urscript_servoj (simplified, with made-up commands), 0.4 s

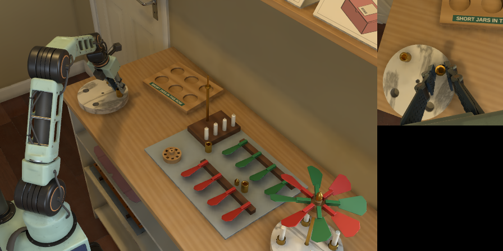R joints -38 26 10 93 -18 40 29, 484 421 933, 35 19 -92, 49 -87 1, 23. Torso joints 242. Base. Camera -91 -937 2019, 41 62 -67, 83 -56 -2
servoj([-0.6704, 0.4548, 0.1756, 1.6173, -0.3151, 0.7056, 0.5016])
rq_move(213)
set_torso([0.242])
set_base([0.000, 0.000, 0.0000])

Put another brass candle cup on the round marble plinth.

servoj([-0.6725, 0.4495, 0.1719, 1.6297, -0.3192, 0.6895, 0.5076])
rq_move(254)
set_base([0.000, 0.000, 0.0001])
